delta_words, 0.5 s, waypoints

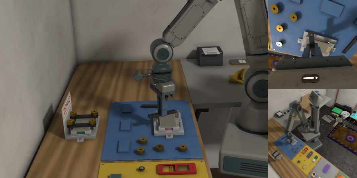R 72 607 1258, -1 100 0, -34 0 94, 17. Camera 1484, -2 38 92, 100 5 0

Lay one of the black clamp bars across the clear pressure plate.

R right 20 down 10 near 3 cw 21 tipright 1 close 8
